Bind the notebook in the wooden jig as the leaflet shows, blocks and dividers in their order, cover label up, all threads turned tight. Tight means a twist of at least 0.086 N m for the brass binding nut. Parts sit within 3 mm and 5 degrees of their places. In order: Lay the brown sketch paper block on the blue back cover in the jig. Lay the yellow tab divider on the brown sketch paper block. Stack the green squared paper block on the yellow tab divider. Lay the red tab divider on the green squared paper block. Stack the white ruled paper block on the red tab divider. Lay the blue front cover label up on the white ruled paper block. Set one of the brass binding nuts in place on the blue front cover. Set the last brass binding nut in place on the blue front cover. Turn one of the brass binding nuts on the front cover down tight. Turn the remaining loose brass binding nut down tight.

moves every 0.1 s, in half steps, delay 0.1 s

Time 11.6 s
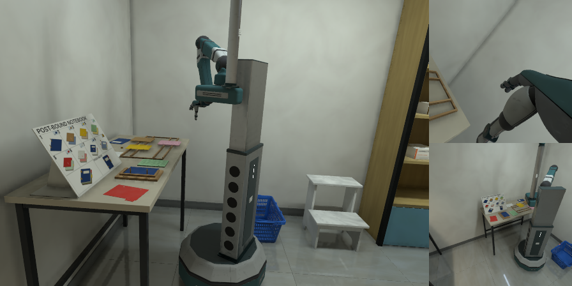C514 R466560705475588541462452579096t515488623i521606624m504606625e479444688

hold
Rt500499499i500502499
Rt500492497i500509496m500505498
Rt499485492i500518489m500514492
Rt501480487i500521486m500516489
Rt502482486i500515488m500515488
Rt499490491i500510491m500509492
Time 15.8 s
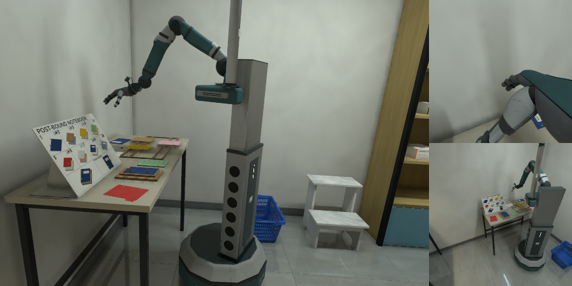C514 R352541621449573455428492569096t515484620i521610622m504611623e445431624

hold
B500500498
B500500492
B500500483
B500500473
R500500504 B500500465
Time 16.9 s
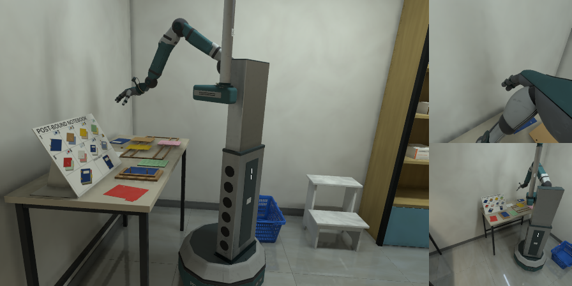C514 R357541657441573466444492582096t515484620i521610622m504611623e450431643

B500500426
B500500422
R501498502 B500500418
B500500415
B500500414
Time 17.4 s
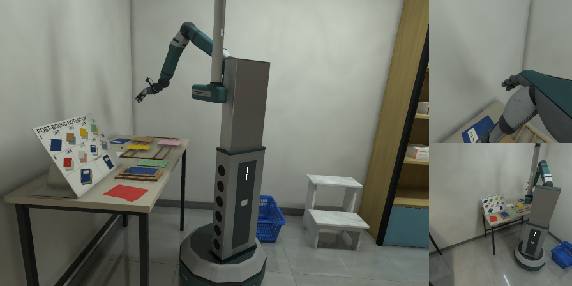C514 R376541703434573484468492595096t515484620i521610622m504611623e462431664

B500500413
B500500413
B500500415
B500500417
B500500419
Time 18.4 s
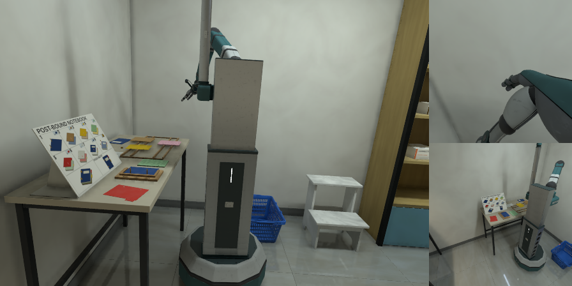C514 R450541771436573522525492597096t515484620i521610622m504611623e500431691

R500500500 B500500452
B500500461
R498500499 B500500469
B500500478
B500500486
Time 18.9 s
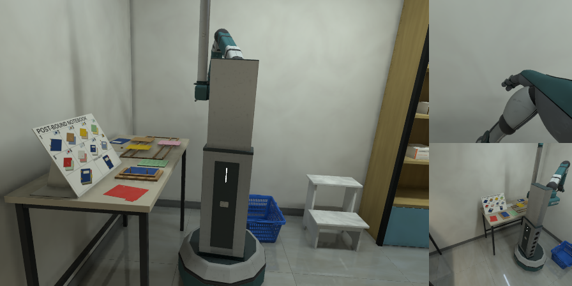C514 R474541781440573532539492592096t515484620i521610622m504611623e510431694

R498500499
hold
hold
hold
hold
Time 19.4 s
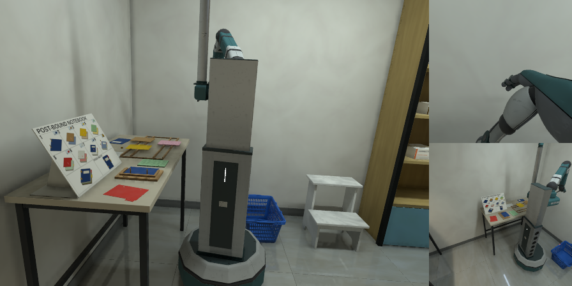C514 R476541781440573533540492591096t515484620i521610622m504611623e511431694

B500500498
B497500491
B493500481
B492500478
B495500486
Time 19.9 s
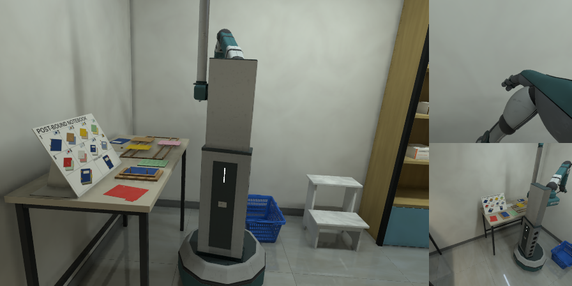C514 R483541781442573535544492589096t515484620i521610622m504611623e514431693

B492500496
B481500501
B466500501
B453500500
B444500500
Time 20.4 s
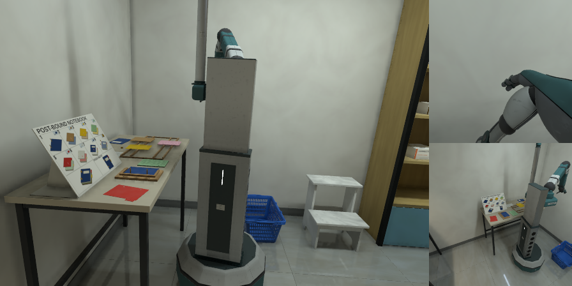C514 R481541769442573535545493589096t515484620i521610622m504611623e512431680

B439500500
B437500500
B437500499
B442500499
B451500500
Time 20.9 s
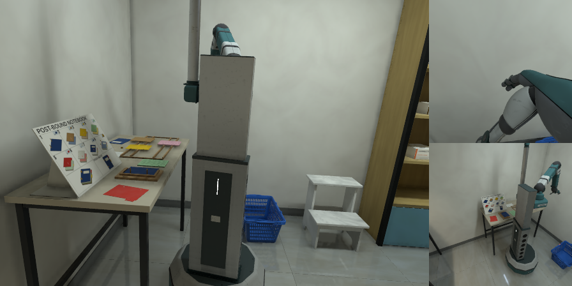C514 R474541738442573536545492589096t515484620i521610622m504611623e505431650

B463500500
B476500500
B489500501
B495500510
B493500524
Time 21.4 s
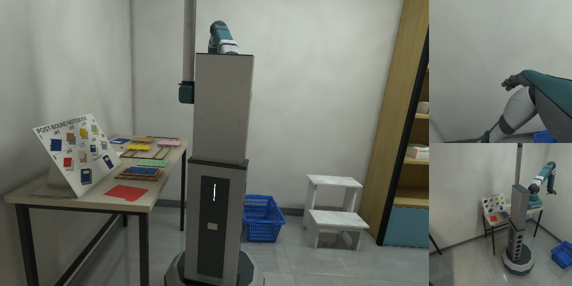C514 R471541727442573535544492589096t515484620i521610622m504611623e502431638

R496500499 B487499540
R494496493 B481499554
B477499565
R500500500500500500500 B475498570
R500500500 B475498574
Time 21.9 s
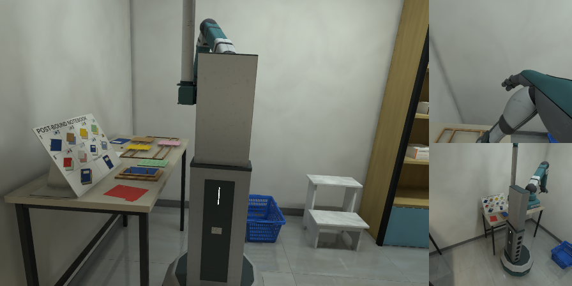C514 R436541705436573523525493596096t515484620i521610622m504611623e485431624

B475498572
B477498566
B480499557
B484499544
R503502503 B489499530
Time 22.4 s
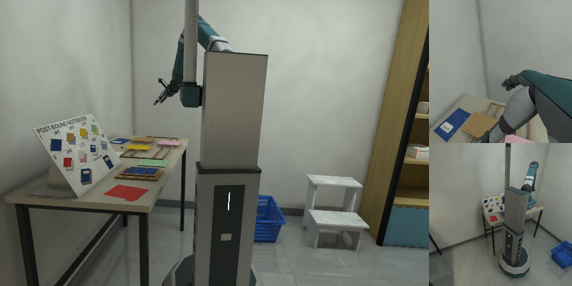C514 R404541672432573508503492600096t515484620i521610622m504611623e469431605

B495500514
R503500503
hold
hold
hold
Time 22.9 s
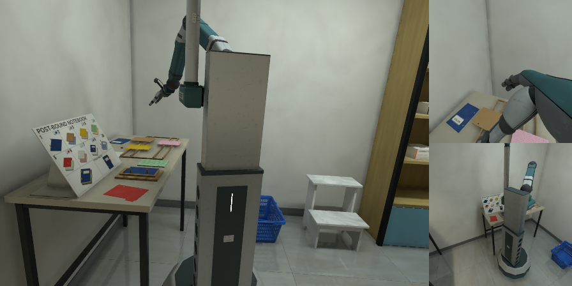C514 R402541669432573506501493600096t515484620i521610622m504611623e468431602

hold
R501504501
R501514501e500514500
R500524500e500526500
R500534500e501536499
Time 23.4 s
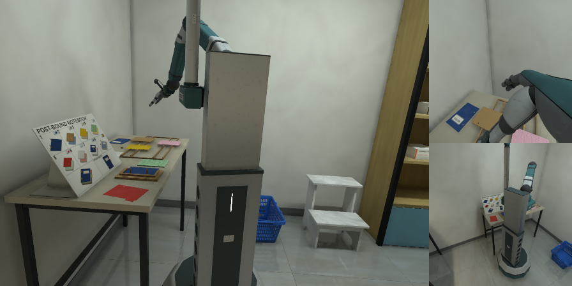C514 R402544669432573506501493600096t515484620i521610622m504611623e468434602

R500542500e500542500
R500552500e497550503
R500554500e497550503
R500550500e499548501
R501546499e500546500
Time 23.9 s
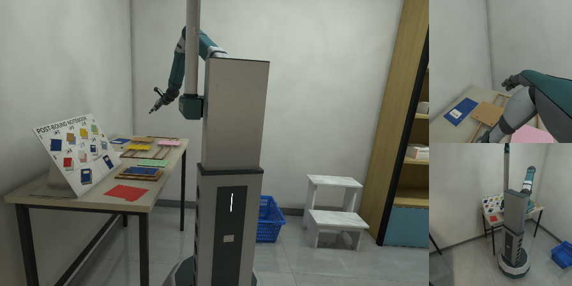C514 R401557669432573506501493600096t515484620i521610622m504611623e467446603

R503544500e500544500
R501544501e500544500
R500544500e500544500
R500542500e500542500
R500540500e500540500
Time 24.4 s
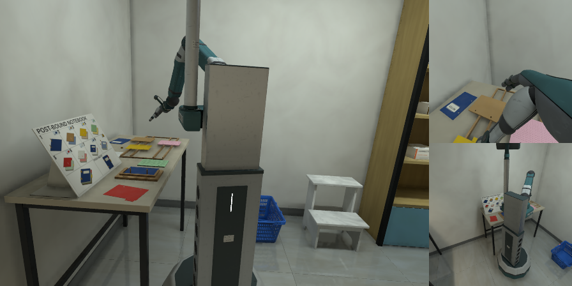C514 R402568669432573506501493600096t515484620i521610622m504611623e467458603

R500542500e500542500
R500544500e500544500
R500542500e501542499
R500544500e500544500
R503544500e500544500
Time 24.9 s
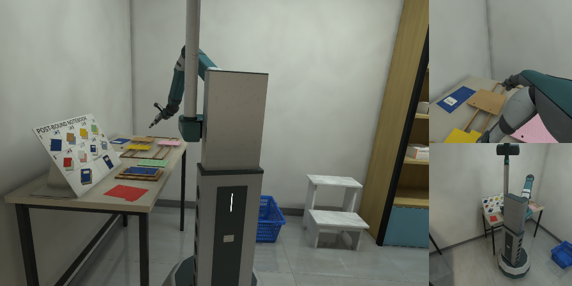C514 R401580669432573506501493600096t515484620i521610622m504611623e467469603

R501542501e501542499
R500542500e500544500
R500542500e500544500
R500544500e500544500
R500544500e500544500
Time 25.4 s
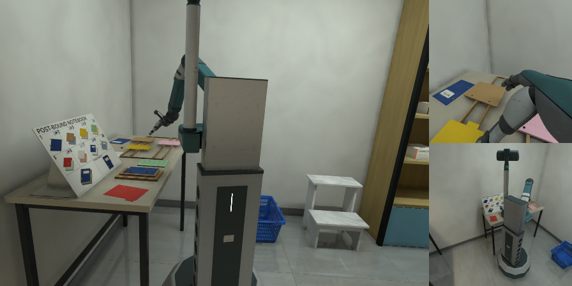C514 R402591669432573506501492600096t515484620i521610622m504611623e467480603

R501538499e501540499
R501528499e504532496
R500516500e504520496
hold
hold
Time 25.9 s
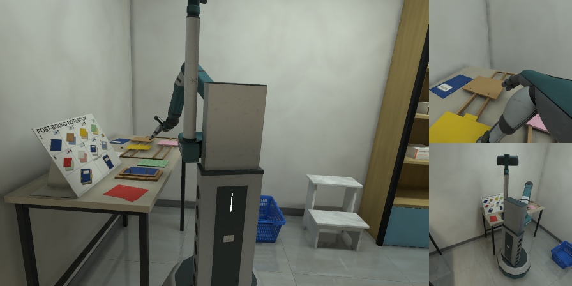C514 R401597669432573506501492600096t515484620i521610622m504611623e468487602

R501502501
hold
hold
R491500508
R478500520
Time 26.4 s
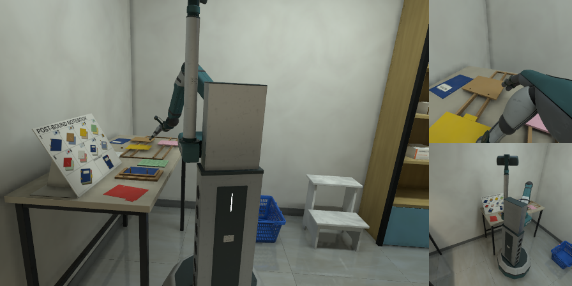C514 R401597669432573506501492600096t515484620i521610622m504611623e468488603

R460500539
R444500557
R428500572500498500500
R419500580
R423500576
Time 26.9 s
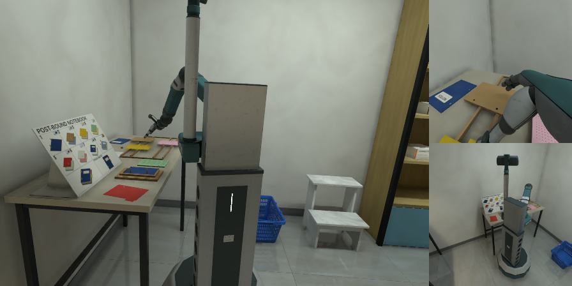C514 R385597684432573505500493600096t515484620i521610622m504611623e462499607

R435500565501500501500
R454498550
R472498534501500501500
R488500516
R497500506
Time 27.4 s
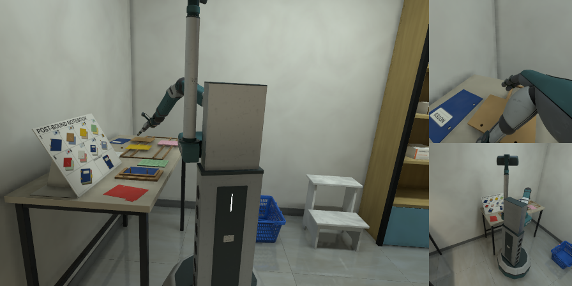C514 R374597695432573505499493600096t515484620i521610622m504611623e459511610

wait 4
R501500501
hold
R501500501
hold
hold
R504508504
R511518509500500497500
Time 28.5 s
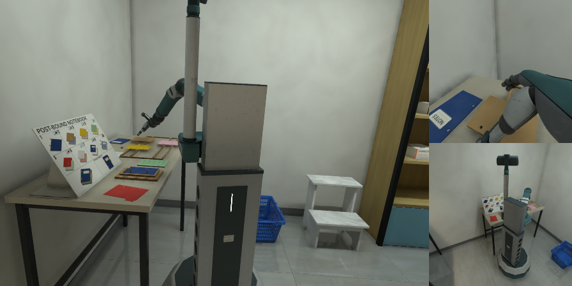C514 R374597696432573505500493600096t515484620i521610622m504611623e459512611

R516530515
R518538516500502497500
R514538512
R508532506500500497500
R504524502
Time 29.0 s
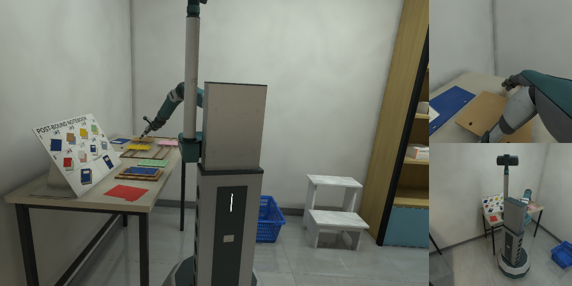C514 R377606699433574506500493600096t515484620i521610622m504611623e459518613

R501516501
R501508501
hold
hold
R500500500
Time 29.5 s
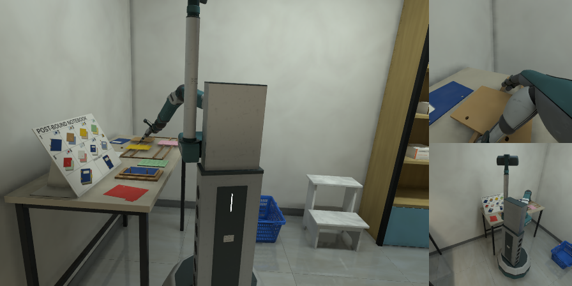C514 R378609699434575506500493600096t515484620i521610622m504611623e459520613

Rt500502502i500494503m500493502
Rt500510504i500488503m500487502
Rt500511504i500487503
Rt500512502i500491501m500489501
Rt500497499i500487500m500501500
Ri500488500
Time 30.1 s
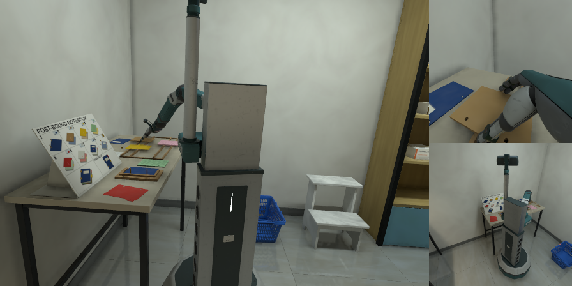C514 R378608699434575506500492600090t516492624i521594625m504599625e459520613

Ri500488500
Rt500501500i500493500m500499500
Rt500515503i500499500m500495500
Ri500501500m500495501
Rt499514502i500499500m500494501
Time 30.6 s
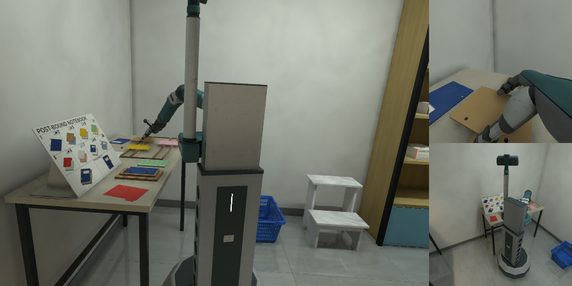C514 R378608699434575506500492600083t516494624i521583625m505601625e459520613

Rt499510501
R500504500t499508501i500497500m499495500
Rt499507501i500497500
Rt499508501m499495500
Rt499509501i500497500m500494500
R500502500t499510501
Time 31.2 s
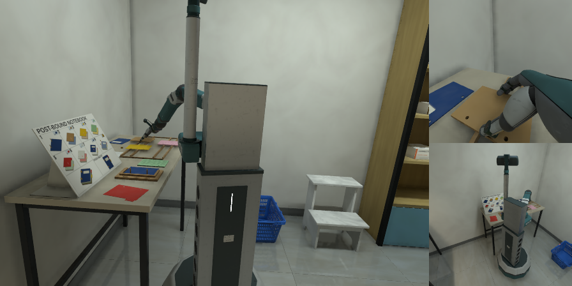C514 R378608699434575506500492600074t517501625i521580625m504600625e459520613

R500500500t499511501i500497500
R501496501t499512500m500492500
R501492501t499512500
R501484501
R500478500
